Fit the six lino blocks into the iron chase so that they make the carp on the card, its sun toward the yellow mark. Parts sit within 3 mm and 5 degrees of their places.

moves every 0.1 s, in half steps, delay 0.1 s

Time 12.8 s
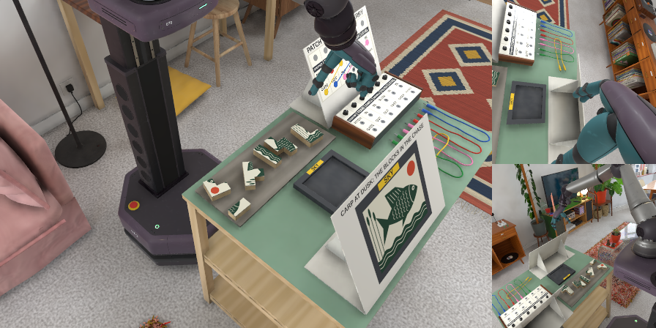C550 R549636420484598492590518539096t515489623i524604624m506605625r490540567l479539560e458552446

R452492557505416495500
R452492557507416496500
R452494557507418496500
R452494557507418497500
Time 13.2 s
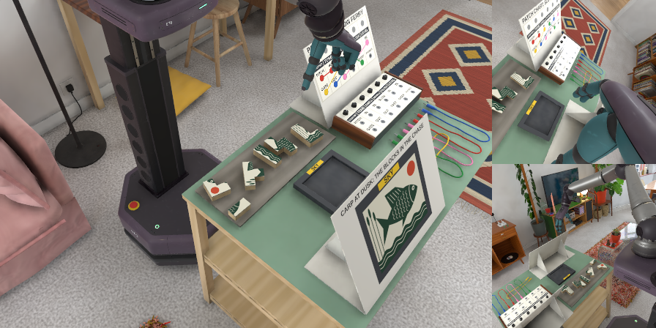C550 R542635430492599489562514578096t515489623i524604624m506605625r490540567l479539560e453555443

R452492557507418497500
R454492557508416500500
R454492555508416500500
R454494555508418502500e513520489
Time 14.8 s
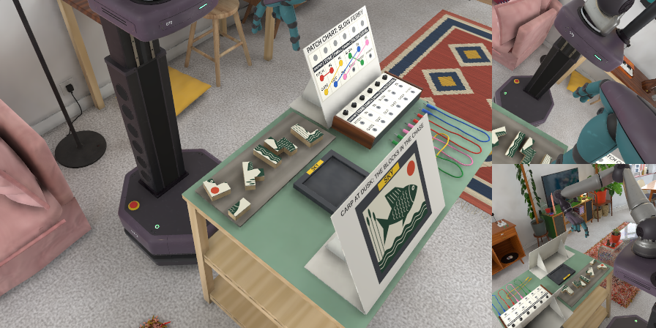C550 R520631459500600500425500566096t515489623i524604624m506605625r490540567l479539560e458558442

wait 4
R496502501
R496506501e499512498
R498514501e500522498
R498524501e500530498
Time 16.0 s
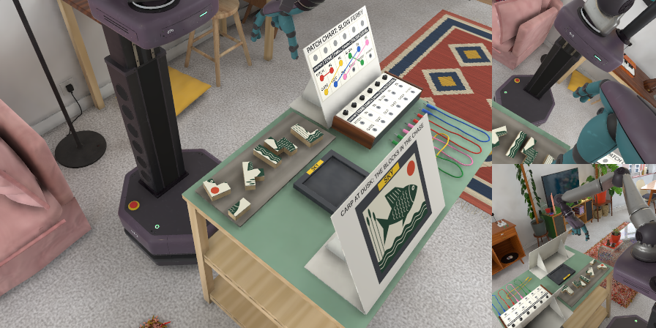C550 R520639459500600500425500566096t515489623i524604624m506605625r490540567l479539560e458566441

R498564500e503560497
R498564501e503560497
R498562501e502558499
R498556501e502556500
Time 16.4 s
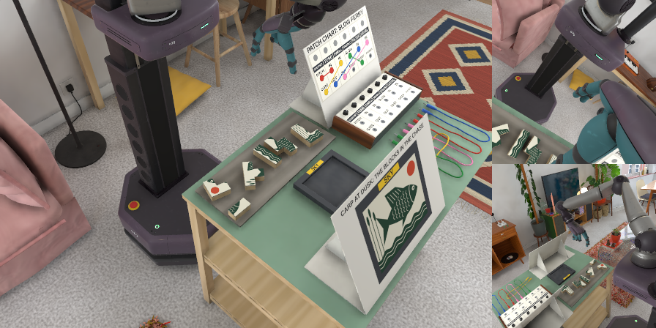C550 R520648459500600500425500566096t515489623i524604624m506605625r490540567l479539560e458574441

R498556501e502556500
R498554501e502556499
R498552501e502554499
R498550501e500552500
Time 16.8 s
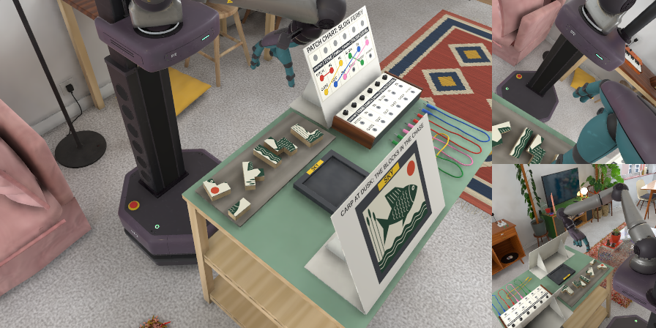C550 R520659459500600500425500566096t515489623i524604624m506605625r490540567l479539560e458585441

R498550500e502554500
R498550500e500554500
R498550500e500554500
R498552501e502554500
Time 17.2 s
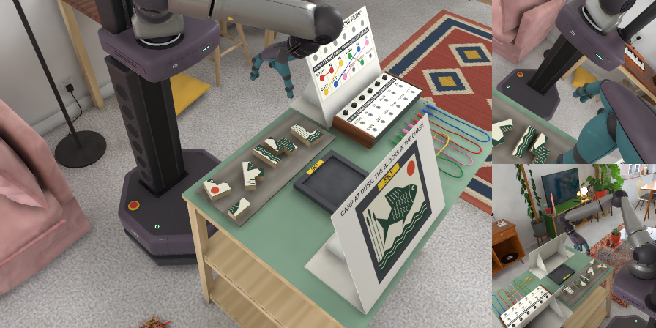C550 R520667459500600500425500566096t515489623i524604624m506605625r490540567l479539560e458592441

R498552501e502554500
R498554501e502556499
R498550501e502554500
R498552501e502556500
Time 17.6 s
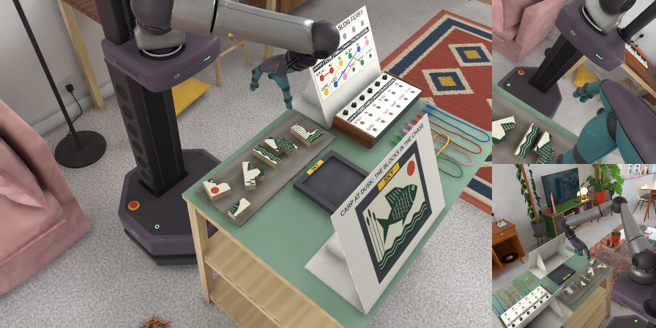C550 R519676459500600500425500566096t515489623i524604624m506605625r490540567l479539560e458601441

R498554501e502556500
R498554501e502556499
R500552500e502554499
R500550500e502552500
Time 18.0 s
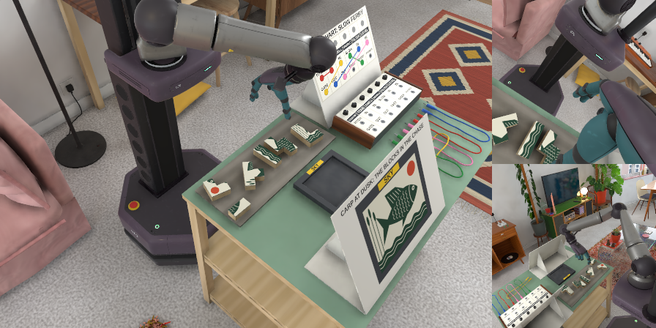C550 R519686459500600500425500566096t515489623i524604624m506605625r490540567l479539560e458613441

R498552500e502554500
R498554501e500556500
R498556501e500558498
R498552501e500556500
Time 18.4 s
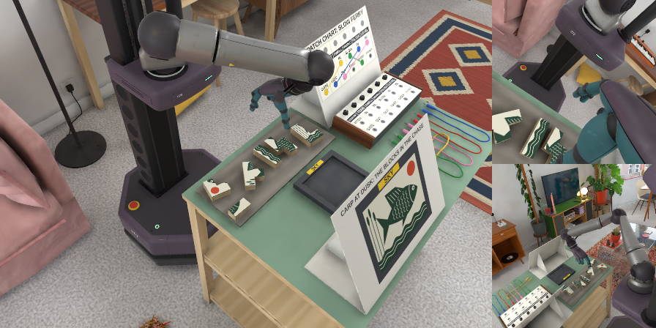C550 R520695459500600500425500566096t515489623i524604624m506605625r490540567l479539560e458622441

R498554501e500556500
R498552501e500556500
R498554501e502556500
R498554500e502556500
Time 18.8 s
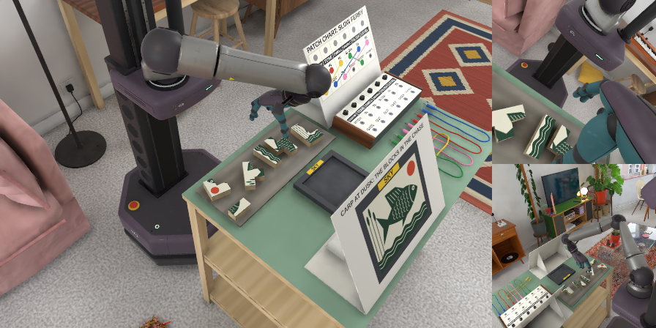C550 R519705459500600500425500566096t515489623i524604624m506605625r490540567l479539560e458631441

R498556500e502556500
R500554500e502556500
R500554502e502556499
R500550502e500554498
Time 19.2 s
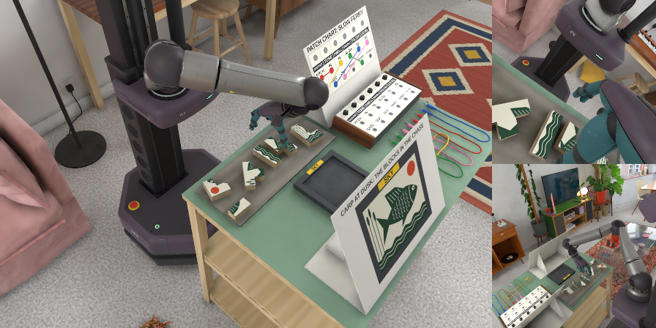C550 R520714459500600500425500566096t515489623i524604624m506605625r490540567l479539560e458640441

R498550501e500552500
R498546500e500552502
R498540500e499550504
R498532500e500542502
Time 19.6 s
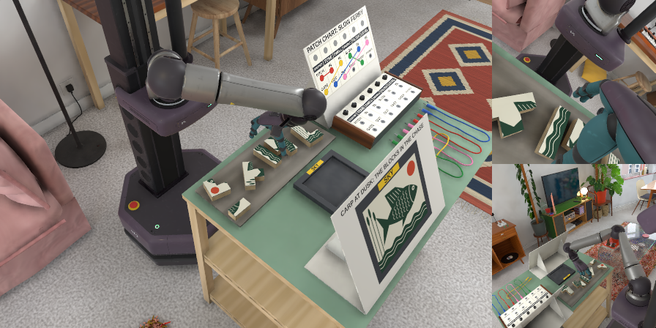C550 R520722459500600500425500566096t515489623i524604624m506605625r490540567l479539560e458649441

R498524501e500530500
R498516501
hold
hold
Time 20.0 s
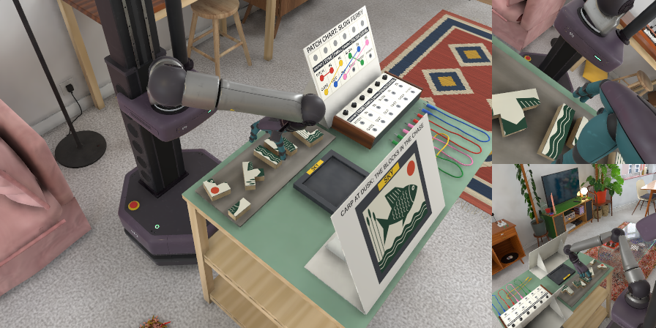C550 R519725459500600500425500566096t515489623i524604624m506605625r490540567l479539560e458653441

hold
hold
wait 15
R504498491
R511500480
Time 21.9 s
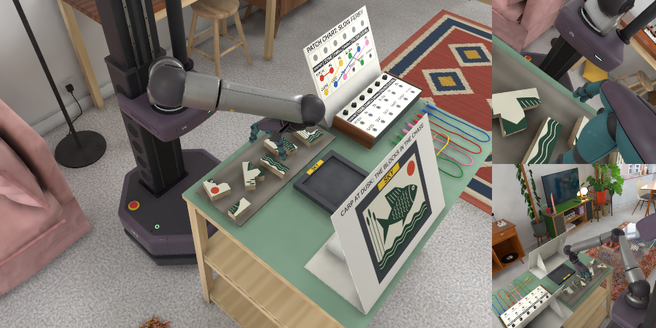C550 R519726459500600500425500566096t515489623i524604624m506605625r490540567l479539560e458653441

R522506460
R529514447500498500500
R525526452
R515536469t500510501i500493501m500495500
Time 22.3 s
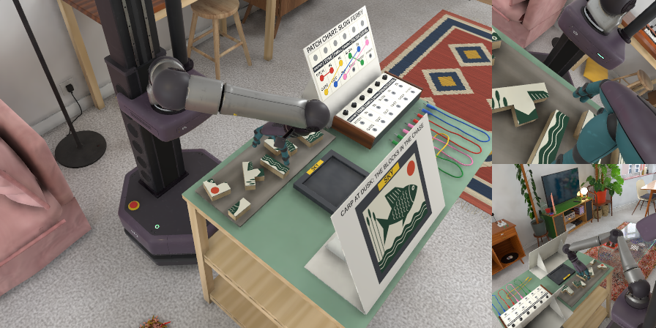C550 R523726454500600500425500566096t515489623i524604624m506605625r490540567l479539560e461655440

R506534485i500492501
R501524496t500509501i500493501m500495500
R500512500t500501500i500495500m500495500
Ri500499500m500495500
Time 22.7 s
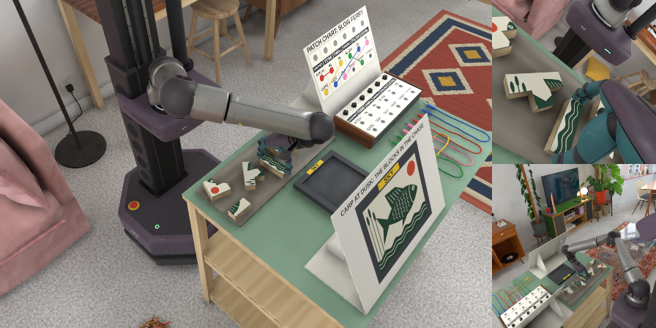C550 R525732450500600500424500566088t515497624i524598625m506601625r490540567l479539560e463659439

Rm500495500
Rt500504501i500498501m501500500
Rt500510501i500494501m500498500r500500498l500500499
Rt500515502i500492501m500495500r500500497l500500497
Rt500517501i499491501m500493500
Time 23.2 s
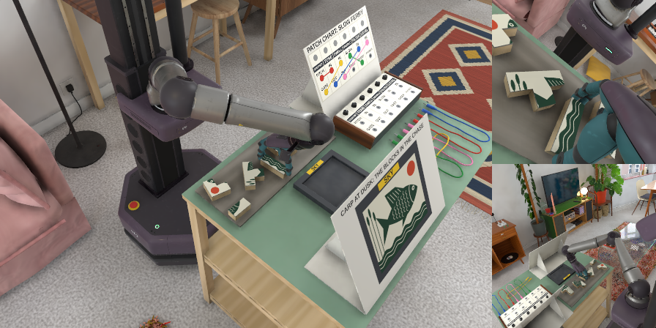C550 R525733450500600500424500565085t515497624i524597625m506598625r490540565l479539559e464660439

R498498500r500500497l501500497
R498486500r500500497l501501497
R498472501
R500450502500502500500r500500497l500500498
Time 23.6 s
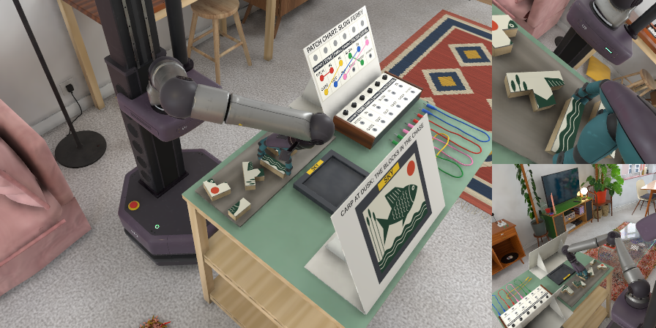C550 R525731450500600500424500565085t515498624i524597625m506597625r490540562l479540555e463659439

R504440499500506500500t501515501r500500497l500500498
R524448493500520500500
R546470488500538500500r500501497l500501498
R572488482500562500500
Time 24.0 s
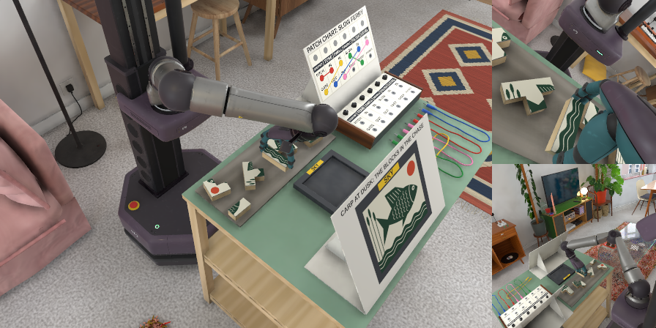C550 R527723449500600500429500570085t515497624i524597625m506597625r490540559l479540553e463656441

R592496476500578500500e542534497
R600498474500586500500r500501498l500501499e544538498
R605498473500590500500
R605498471500590500500
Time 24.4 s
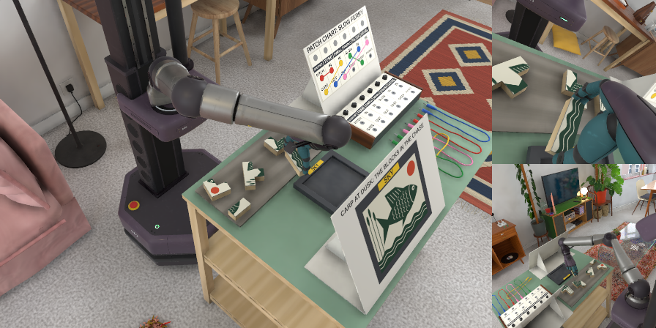C550 R544722444499600500472500596085t515497624i524597625m506597625r490542556l478541551e472662441

R607498471499592498500i500492501r499502499l500501499
R607498471499592498500
R607498471499592498500
R607498471500590498500
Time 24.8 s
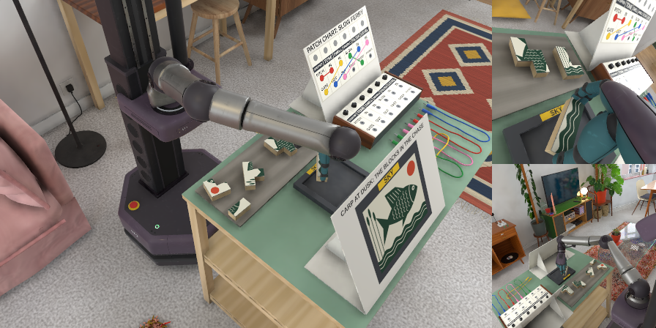C550 R563722439499600500525500597085t515498624i524597625m506597625r489543556l478542551e478665442

R603500472500586498500
R585510479499572498500
R563520484499556498500
R537526490499534498500
